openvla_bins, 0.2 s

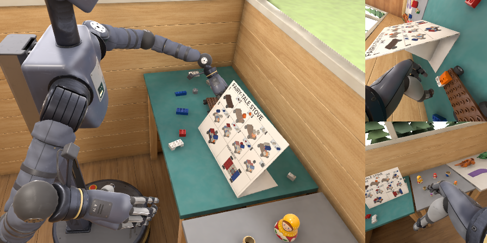R -122 178 662, 21 10 97, 93 28 -23, 96, tips 15 -12 123, 21 106 124, 4 106 125, -13 107 122, -28 104 102. L 204 -109 1406, 44 59 68, -22 -66 72, 24, tips 15 -19 124, 15 -73 125, 6 -44 70, -10 -41 62, -22 -40 56. Base. Camera 1723, 5 -74 -67

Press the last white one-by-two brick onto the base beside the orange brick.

128 128 128 128 128 128 255 128 128 128 128 128 128 128 128 128 128 128 128 128 128 128 129 125 125 128 128 128 65 128 128 128 128 128 128 128 128 129 128 128 129 128 128 130 128 128 128
